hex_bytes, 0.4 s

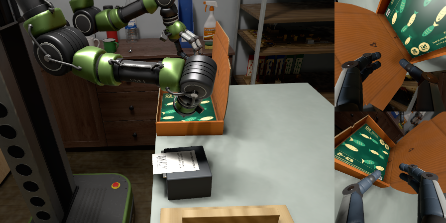R 78 376 707, 28 43 86, 63 -76 17, 40, tips 0 -29 146, 12 28 147, -12 28 147. L 86 321 957, 56 74 -37, -45 65 62, 40, tips 0 29 146, 12 -28 147, -12 -28 147. Base. Camera 526, -2 51 86, 100 4 0

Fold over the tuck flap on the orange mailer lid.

8068CF7D55E774ABAAAEC8008008008008008008008008008415607069C153B4ECAD5800800800800800800800800800800800800
